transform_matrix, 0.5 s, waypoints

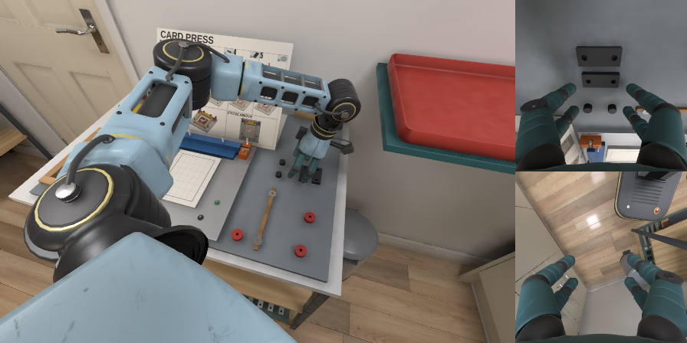R 336 -325 152, 0 0 -100, -13 99 1, 70, tips 19 -43 131, 19 43 131, -19 43 131, -19 -43 131. L 483 287 49, -12 21 -97, -86 -52 0, 67, tips 19 42 131, 19 -42 131, -19 -41 131, -19 41 131. Base. Head 47 50. Camera 106 56 531, 44 47 -77, 73 -68 0
right matrix: -0.992 -0.128 -0.004 0.336 -0.128 0.992 0.005 -0.325 0.003 0.005 -1.000 0.152; gripper: 0.070; thumb: 0.019 -0.043 0.131; index: 0.019 0.043 0.131; middle: -0.019 0.043 0.131; ring: -0.019 -0.043 0.131
left matrix: 0.503 -0.856 -0.121 0.483 -0.830 -0.517 0.208 0.287 -0.241 -0.005 -0.971 0.049; gripper: 0.067; thumb: 0.019 0.042 0.131; index: 0.019 -0.042 0.131; middle: -0.019 -0.041 0.131; ring: -0.019 0.041 0.131
base: 0.000 0.000 0.000
head: 0.818 0.872

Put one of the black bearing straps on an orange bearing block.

right matrix: -0.992 -0.128 -0.004 0.336 -0.128 0.992 0.005 -0.324 0.004 0.005 -1.000 0.153
left matrix: 0.503 -0.856 -0.120 0.484 -0.830 -0.517 0.208 0.287 -0.241 -0.005 -0.971 0.029; thumb: 0.019 0.041 0.131
